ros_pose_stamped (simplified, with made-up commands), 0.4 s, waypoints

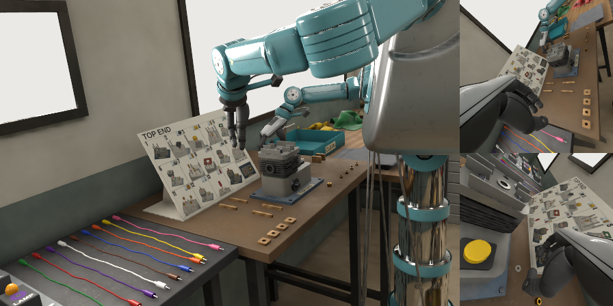R 492 -223 97, 0 0 -100, 71 70 0, 15, tips 18 26 107, 17 68 108, 7 43 74. L 390 270 275, 0 0 -100, -57 82 0, 18, tips 15 -30 124, 21 -63 126, 4 -63 126. Base. Camera 10 1090 498, 43 -86 -26, -90 -42 -10
right_pose: {position: {x: 0.4918, y: -0.2233, z: 0.0971}, orientation: {x: -0.384, y: -0.923, z: 0.000, w: 0.001}}
right_gripper: {position: 0.0151}
right_thumb: {thumb_x: 0.0175, thumb_y: 0.0257, thumb_z: 0.1066}
right_index: {index_x: 0.0175, index_y: 0.0683, index_z: 0.1081}
right_middle: {middle_x: 0.0066, middle_y: 0.0432, middle_z: 0.0738}
left_pose: {position: {x: 0.3897, y: 0.2700, z: 0.2755}, orientation: {x: -0.299, y: 0.954, z: 0.000, w: 0.000}}
left_gripper: {position: 0.0182}
left_thumb: {thumb_x: 0.0150, thumb_y: -0.0300, thumb_z: 0.1242}
left_index: {index_x: 0.0208, index_y: -0.0629, index_z: 0.1257}
left_middle: {middle_x: 0.0037, middle_y: -0.0635, middle_z: 0.1255}
base: {forward: 0.0000, left: 0.0000, turn_left: 0.000}

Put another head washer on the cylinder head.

right_pose: {position: {x: 0.4927, y: -0.2246, z: 0.0969}, orientation: {x: -0.384, y: -0.923, z: -0.001, w: 0.001}}
right_gripper: {position: 0.0149}
right_index: {index_x: 0.0175, index_y: 0.0684, index_z: 0.1080}
right_middle: {middle_x: 0.0066, middle_y: 0.0433, middle_z: 0.0739}
left_pose: {position: {x: 0.3904, y: 0.2691, z: 0.2755}, orientation: {x: -0.299, y: 0.954, z: 0.001, w: 0.000}}
left_gripper: {position: 0.0186}
left_thumb: {thumb_x: 0.0150, thumb_y: -0.0301, thumb_z: 0.1242}
left_index: {index_x: 0.0208, index_y: -0.0631, index_z: 0.1257}
left_middle: {middle_x: 0.0037, middle_y: -0.0644, middle_z: 0.1256}
base: {forward: -0.0156, left: -0.1000, turn_left: 0.210}
